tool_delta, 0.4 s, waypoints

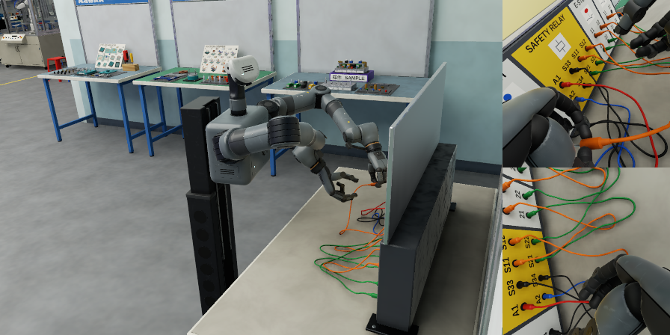R 328 741 1526, 98 20 -3, -19 89 -43, 36, tips 17 20 124, 26 73 125, 6 73 125, -13 40 67. L 443 791 1628, 0 100 -10, -30 9 95, 0, tips 16 -33 107, 25 -55 109, 6 -44 65, -13 -42 57. Base. Camera 921, -2 39 92, 100 6 0

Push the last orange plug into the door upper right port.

R430481524507491503501t500500500i500501500m500501500r500500500 L533469495526518535501t502491497i499509495m500499498r500500500 B500500500
